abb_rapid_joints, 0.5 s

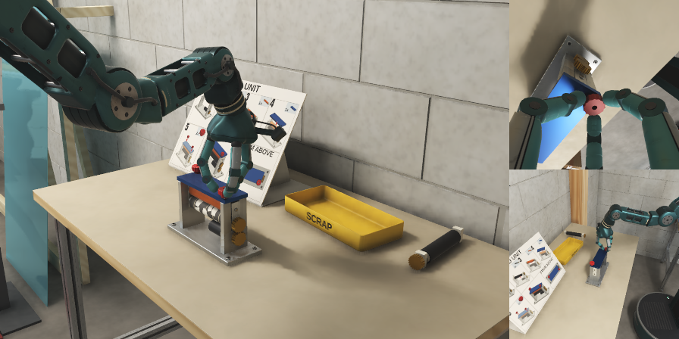R joints -1 39 61 -6 -71 -168, 612 6 153, -18 3 -98, -97 17 19, 25, tips 0 -21 152, 18 10 153, -19 11 152. Torso joints 811. Base. Camera -216 -612 552, 79 52 -33, 55 -83 0
MoveAbsJ [-1.3,39.0,60.9,-6.1,-71.3,-168.2], vmax, fine, tool0;
g_MoveTo 25.5;
Set_thumb [0.0,-20.7,152.4];
Set_index [18.2,10.5,152.6];
Set_middle [-18.5,10.7,151.9];
Set_torso [811.1];
Set_base [0.0,0.0,0.0];

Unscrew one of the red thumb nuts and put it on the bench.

MoveAbsJ [-3.2,42.9,53.5,-26.9,-85.9,-111.8], vmax, fine, tool0;
g_MoveTo 32.6;
Set_thumb [0.0,-24.5,152.5];
Set_index [21.5,12.7,152.5];
Set_middle [-20.5,11.7,151.8];
Set_base [-0.1,0.0,0.0];
